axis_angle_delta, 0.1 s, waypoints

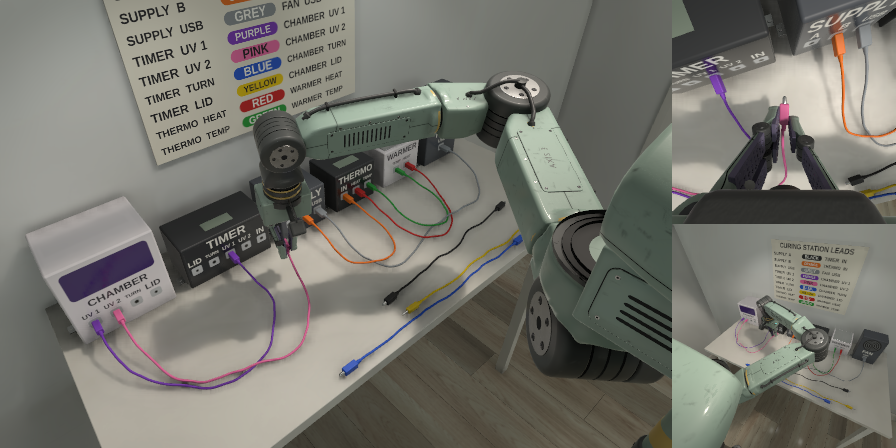R 719 77 85, 19 -7 -98, -30 -95 1, 11. Base. Camera 156 394 647, 61 -48 -63, -63 -77 -3

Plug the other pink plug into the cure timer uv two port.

position: 1.5 1.7 -0.7; rotation: 0.03 -0.05 1.00 8.4; gripper: 0.0
base: 0.0 0.0 0.0
